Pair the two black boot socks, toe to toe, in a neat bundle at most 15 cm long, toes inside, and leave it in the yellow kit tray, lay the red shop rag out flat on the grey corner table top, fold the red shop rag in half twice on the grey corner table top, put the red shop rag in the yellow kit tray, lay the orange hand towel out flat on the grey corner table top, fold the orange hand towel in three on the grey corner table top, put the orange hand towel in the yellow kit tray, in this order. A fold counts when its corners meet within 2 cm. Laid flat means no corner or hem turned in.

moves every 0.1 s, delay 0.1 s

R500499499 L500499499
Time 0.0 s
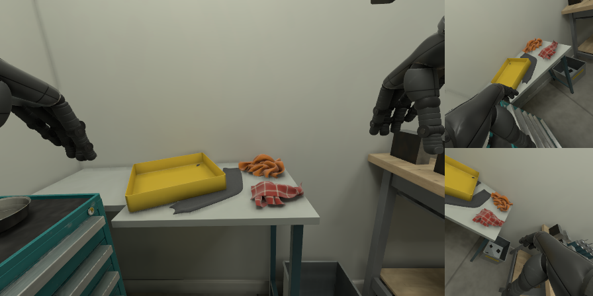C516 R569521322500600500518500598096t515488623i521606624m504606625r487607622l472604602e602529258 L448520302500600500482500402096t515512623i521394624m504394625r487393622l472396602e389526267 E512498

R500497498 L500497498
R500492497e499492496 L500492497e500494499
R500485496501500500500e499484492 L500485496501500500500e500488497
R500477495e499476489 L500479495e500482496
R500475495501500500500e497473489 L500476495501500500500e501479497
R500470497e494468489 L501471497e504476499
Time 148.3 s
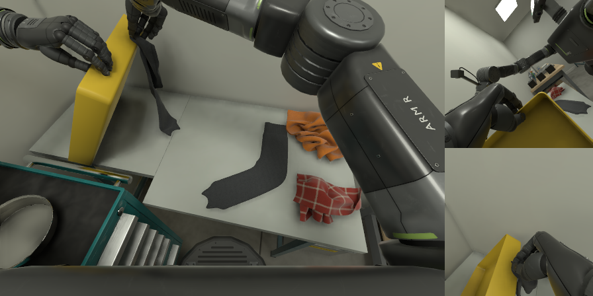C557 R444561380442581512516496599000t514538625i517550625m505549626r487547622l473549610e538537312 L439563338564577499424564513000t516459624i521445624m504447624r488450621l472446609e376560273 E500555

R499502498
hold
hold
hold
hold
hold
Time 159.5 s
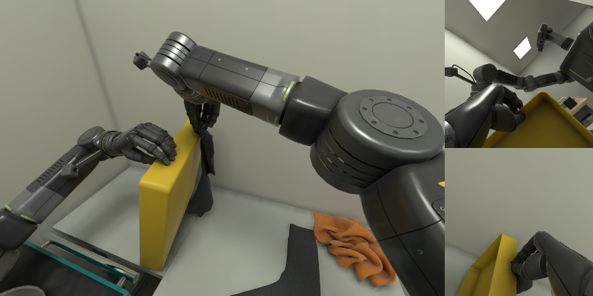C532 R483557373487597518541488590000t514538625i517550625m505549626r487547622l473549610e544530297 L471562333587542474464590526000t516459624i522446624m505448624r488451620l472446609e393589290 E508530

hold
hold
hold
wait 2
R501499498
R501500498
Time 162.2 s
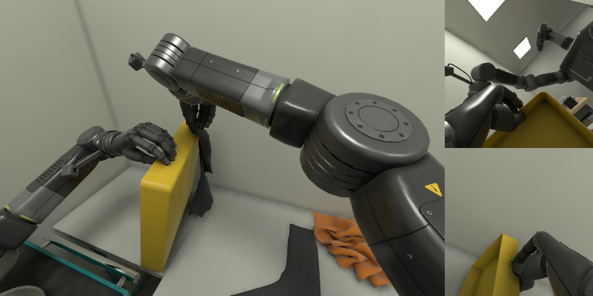C532 R480557374487597518541488591000t514538625i517550625m505549626r487547622l473549610e540531297 L471562333587542475464590527000t516459624i522446624m505448624r488452620l472446609e393589290 E508530

hold
hold
hold
hold
hold
hold
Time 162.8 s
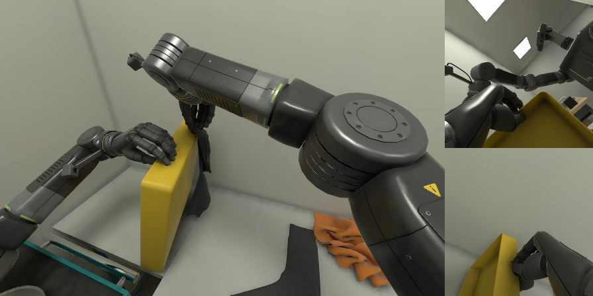C532 R480557374487597518541488591000t514538625i517550625m505549626r487547622l473549610e540531297 L471562333587542475464590527000t516459624i522446624m505448624r488452620l472446609e393589290 E508530

hold
hold
hold
hold
hold
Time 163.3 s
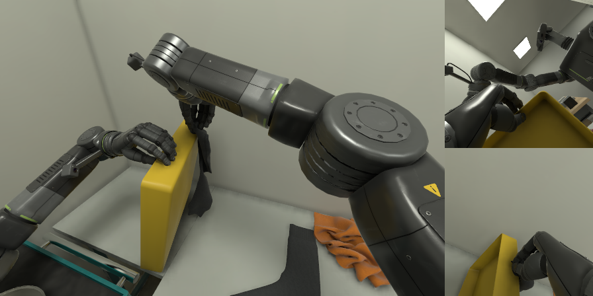C532 R480557374487597518541488590000t514538625i517550625m505549626r487547622l473549610e540531297 L471562333587542475464590527000t516459624i522446624m505448624r488452620l472446609e393589290 E508530

hold
hold
hold
hold
hold
hold
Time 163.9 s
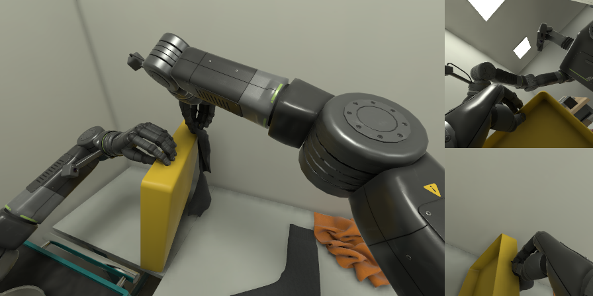C532 R480557374487597518541488590000t514538625i517550625m505549626r487547622l473549610e540531297 L471562333587542475464590527000t516459624i522446624m505448624r488452620l472446609e393589290 E508530

hold
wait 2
Rt503522492i503487495m500494497r500501500
R501497498t503511496i503495498m499503499r499508500l498507501
R501496498t501494499i503513502m499513500r499516501l498516501
R501495498t500485500i500519500m500519501r499525502l499524500
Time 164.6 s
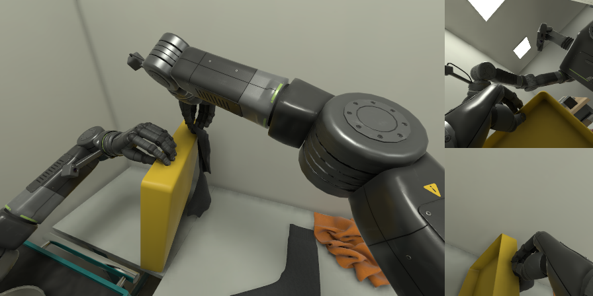C532 R480557374487597518541488591000t515538625i521552626m504551625r487551622l472553610e540531297 L471562333587542475464590527000t516459624i522446624m505448624r488452620l472446609e393589290 E508530

Rt500482500i500518500m500515500r501517500l501517499
R502498499t500488500i500512499m500511499r501509498l502508499
Ri500505499m500505499r501502498l501503499
Ri500501499
hold
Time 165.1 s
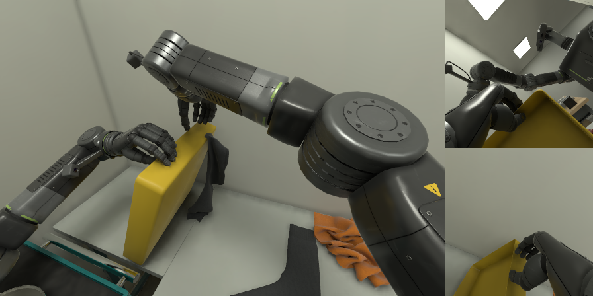C532 R480556374487597518541488591034t515522624i521571625m504571625r487572621l472573609e540530297 L472562333587542474464590527000t516459624i522446624m505448625r488451620l472446609e393589290 E508530

hold
hold
hold
hold
hold
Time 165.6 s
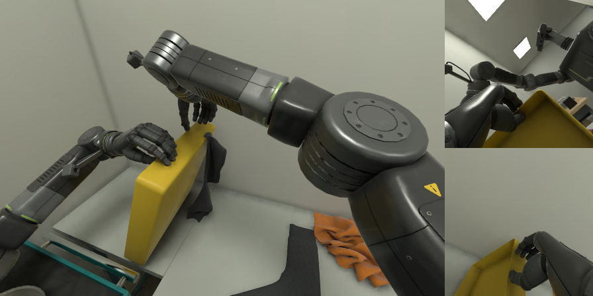C532 R480556374487597518541488591035t515522624i521571625m504571625r488572621l472574609e540530297 L472562333587542474464590527000t516459624i522446624m505448625r488451620l472446609e393589290 E508530

hold
hold
R504498497t500495500i500506500m500505500r500505500l500505500
R508497496t500490500i500511500m500511500r500511500l500511500
R514495494501499501500t500488500i500512500m500512500r500512500l501509500e518494502
